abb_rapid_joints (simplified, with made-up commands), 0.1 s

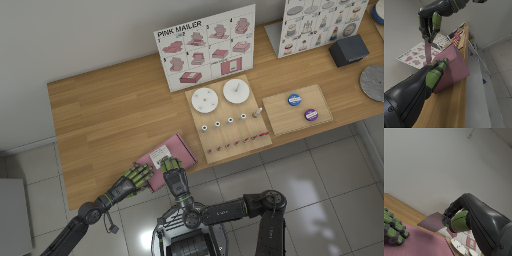R joints 41 36 -79 126 -46 -77 87, 484 -61 165, 83 11 -55, 55 3 84, 0, tips 15 39 124, 21 50 124, 5 53 126, -13 48 121, -28 49 109. L joints 49 53 -77 104 98 -22 -42, 444 86 22, 16 -35 -92, -36 85 -39, 30, tips 55 -104 74, 27 -143 97, 4 -154 102, -18 -145 98, -40 -123 85. Torso joints 473. Base. Camera 386 -141 1050, 22 -6 -97, -30 -95 0
T_ROB_R: MoveAbsJ [40.8,36.0,-79.3,125.5,-45.9,-77.1,87.1], v10, fine, tool0;
T_ROB_R: g_MoveTo 0.0;
T_ROB_R: Set_thumb [15.0,39.0,124.0];
T_ROB_R: Set_index [21.2,50.3,124.4];
T_ROB_R: Set_middle [4.7,53.0,125.5];
T_ROB_R: Set_ring [-12.7,48.5,121.0];
T_ROB_R: Set_little [-27.9,48.9,109.1];
T_ROB_L: MoveAbsJ [49.4,52.8,-77.1,104.1,97.8,-21.7,-42.4], v10, fine, tool0;
T_ROB_L: g_MoveTo 29.5;
T_ROB_L: Set_thumb [55.4,-103.7,74.4];
T_ROB_L: Set_index [26.7,-142.9,97.4];
T_ROB_L: Set_middle [4.3,-153.5,101.6];
T_ROB_L: Set_ring [-17.9,-144.7,97.5];
T_ROB_L: Set_little [-40.1,-122.7,84.6];
Set_torso [472.7];
Set_base [0.0,0.0,0.0];

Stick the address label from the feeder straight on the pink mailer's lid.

T_ROB_R: MoveAbsJ [39.6,36.5,-80.5,124.4,-48.5,-76.0,87.9], v80, fine, tool0;
T_ROB_R: Set_thumb [14.6,43.2,122.7];
T_ROB_R: Set_index [20.8,46.8,123.0];
T_ROB_R: Set_middle [4.7,52.0,125.1];
T_ROB_R: Set_ring [-12.5,48.5,120.8];
T_ROB_R: Set_little [-27.8,48.9,109.1];
T_ROB_L: MoveAbsJ [50.3,52.5,-78.3,103.6,96.0,-22.7,-40.2], v50, fine, tool0;
T_ROB_L: g_MoveTo 26.0;
T_ROB_L: Set_thumb [54.7,-104.1,74.4];
T_ROB_L: Set_index [26.8,-140.8,99.2];
T_ROB_L: Set_middle [5.3,-147.8,107.6];
T_ROB_L: Set_ring [-17.9,-141.7,101.5];
T_ROB_L: Set_little [-40.1,-123.0,84.3];
Set_base [0.1,-0.1,0.0];
